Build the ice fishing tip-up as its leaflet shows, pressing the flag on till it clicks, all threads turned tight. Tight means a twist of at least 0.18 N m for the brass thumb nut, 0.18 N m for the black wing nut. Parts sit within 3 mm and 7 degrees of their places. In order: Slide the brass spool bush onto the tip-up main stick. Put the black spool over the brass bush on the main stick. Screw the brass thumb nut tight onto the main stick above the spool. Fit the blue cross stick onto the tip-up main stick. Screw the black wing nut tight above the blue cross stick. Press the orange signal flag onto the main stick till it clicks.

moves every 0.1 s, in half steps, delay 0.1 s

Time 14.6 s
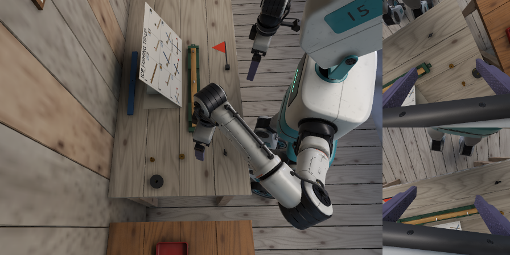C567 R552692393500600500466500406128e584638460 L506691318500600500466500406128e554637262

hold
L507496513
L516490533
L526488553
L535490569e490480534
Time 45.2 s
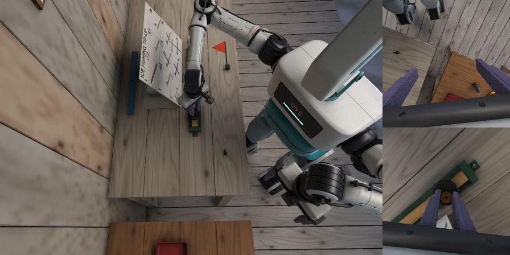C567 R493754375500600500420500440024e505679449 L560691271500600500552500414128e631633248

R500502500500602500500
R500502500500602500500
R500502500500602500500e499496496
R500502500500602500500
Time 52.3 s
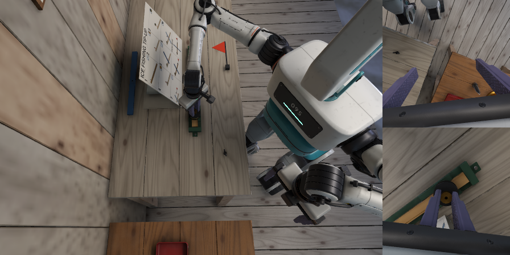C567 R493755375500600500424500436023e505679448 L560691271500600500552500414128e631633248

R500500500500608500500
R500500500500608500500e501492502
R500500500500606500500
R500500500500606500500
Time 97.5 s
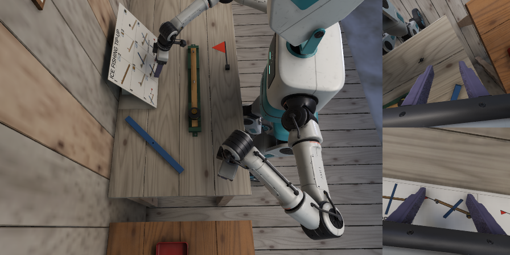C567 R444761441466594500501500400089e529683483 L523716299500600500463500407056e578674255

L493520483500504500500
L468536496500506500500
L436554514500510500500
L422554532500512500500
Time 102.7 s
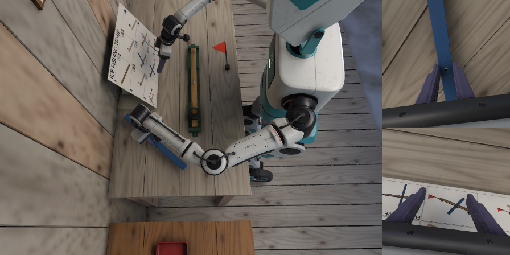C567 R450753445465594500501500400089e533677489 L449757342499600500435499424027e511699300

R574454545 L593462534500478497500
R578464547 L593474544500478497500
R580472549 L590480553500478497500e503484490
R582480552 L586484561500476497500e495478504
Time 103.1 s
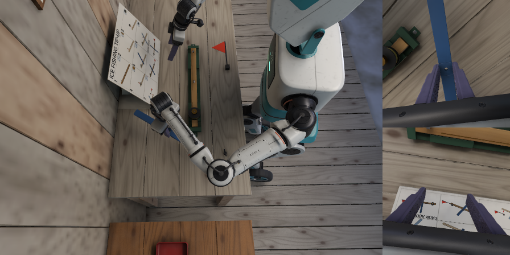C567 R466742455465594500501500400089e546671504 L469748349498600500449499414027e515699292

R583486554 L579486569500476497500e487470517
R585492552 L570492580500478497500e479478535
R585496552 L560496587500478497500
R585500552 L548498594500478497500
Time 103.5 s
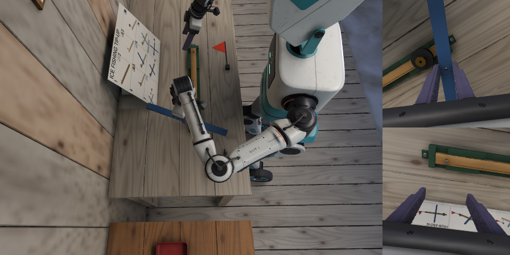C567 R484738466465594500501500400089e563671517 L486746364499600500465499406027e513693296

R581504550 L535500600502478499500e470486578
R568510542 L520504604502478499500e473472586
R551514533 L509506605500478500500
R527510517 L496512604501476502500
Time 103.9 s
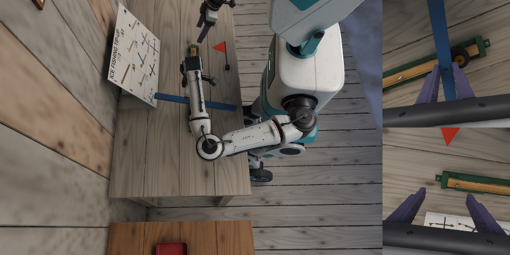C567 R501739477465594500501500400089e582677525 L494746386500600499482499402027e506691314

R509504506 L487516598501478502500
L482518574503484500500
L485520548504488502500
L489514523
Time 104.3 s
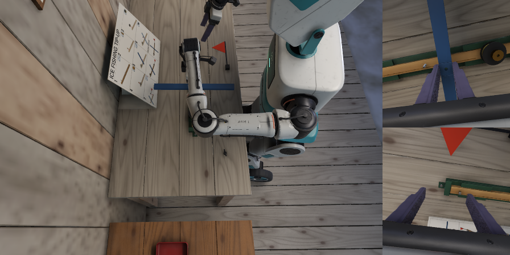C567 R504740479466594500501500400089e586679527 L492749407501600499498499400027e504691334

L496508508501498502500
hold
hold
L499500498
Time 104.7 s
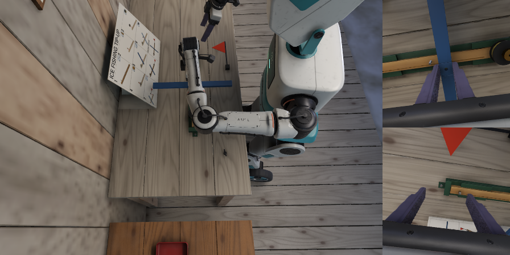C567 R504740479466594500501500400089e586679527 L491751410500600500501500400027e504692336

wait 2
L502502516
L506506533
L509508540
L507508537
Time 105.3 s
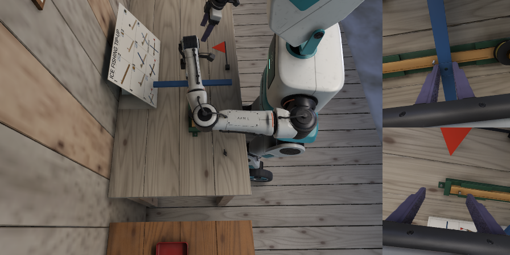C567 R504740479466594500501500400089e586679527 L491752413500600500501500400027e505693340

L505512528
L504514516
L503512508
L500510503
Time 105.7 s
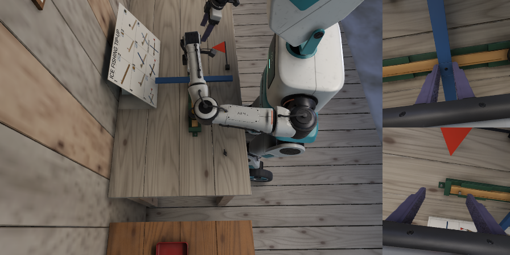C567 R504740479466594500501500400089e586679527 L493755419500600500501500400027e506694346

L498512501e500498500
L500512500
L500506500
hold
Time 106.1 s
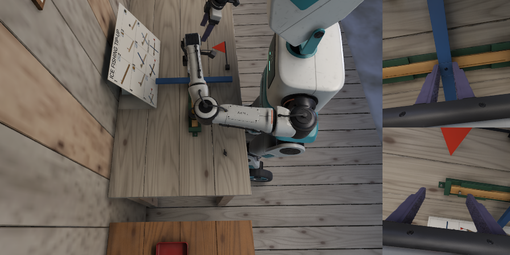C567 R504740479466594500501500400089e586679527 L493757420500600500501500400027e506694346

hold
L500512500
L500524500
L500522500
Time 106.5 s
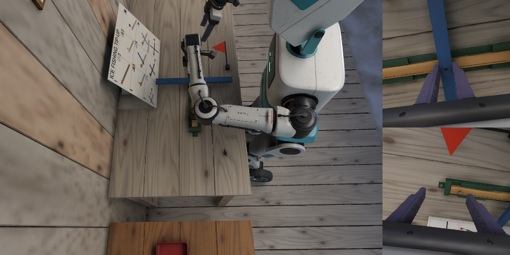C567 R504740479466594500501500400089e586679527 L493759420500600500501500400027e506695346

L500512500500500500520
hold
hold
hold
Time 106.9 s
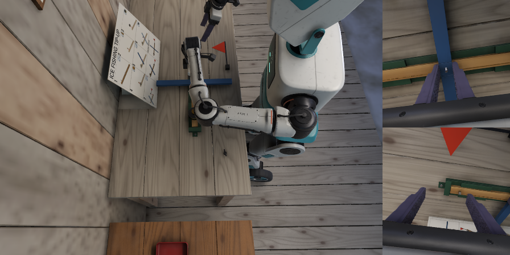C567 R504740479466594500501500400089e586679527 L493762420500600500501500400027e506697346

hold
hold
hold
hold
L500470500
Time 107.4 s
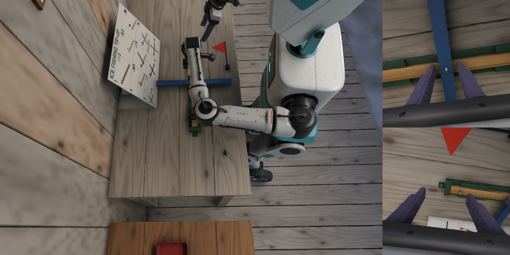C567 R504740479466594500501500400089e586679527 L493762420500600500501500400047e506697346

L500438500
L500426500
L502434499
L502460499
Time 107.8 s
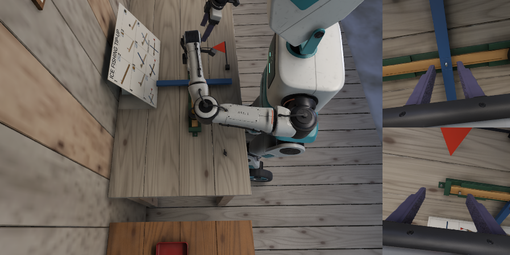C567 R504740479466594500501500400089e586679527 L493751420499600500501500400047e506692346

L500486500
hold
hold
B499500500
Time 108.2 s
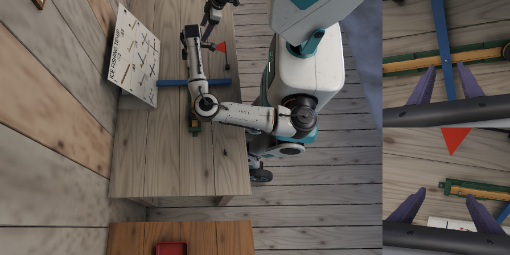C567 R504740479466594500501500400089e586679527 L493746420500600500501500400047e506689346

B490500499
B476500498
R504498499 L504498499500500500500 B464500498
B462500498
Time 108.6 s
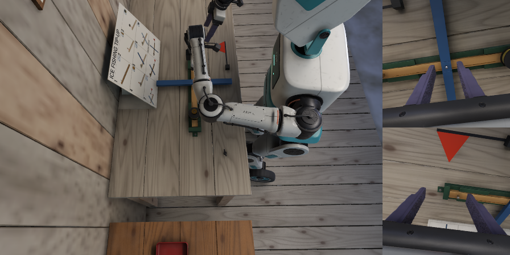C567 R511741478466594500501500400089e591679526 L499746419500600500501500400047e510689346

L500500500 B471500498
B487500499
hold
hold
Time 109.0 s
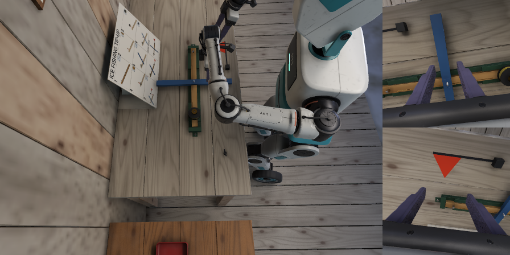C567 R523740477465594500500500400089e604679524 L510746418500600500500500400047e522689345

hold
hold
hold
hold
L506500474500512500503
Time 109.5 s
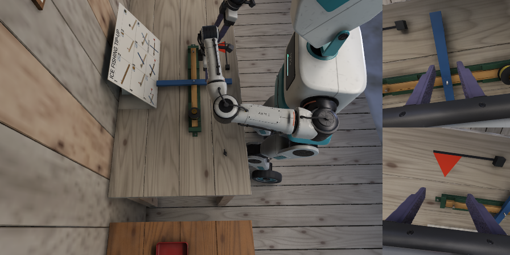C567 R522740477466594500500500400089e603679524 L509746418500600500501500400047e522689345

L510500446500524500500
L514502421500532500500
L519502407500540500500
L520502402499544498500
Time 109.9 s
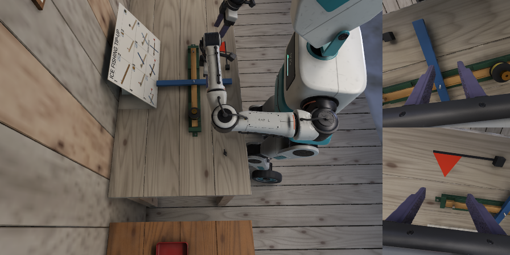C567 R522740477466594500500500400089e603679524 L511746407499600500485500401050e520691334

L519504400499544498500
L518506398499544498500e516502399
L520506397499544498500
L521504399499542498500
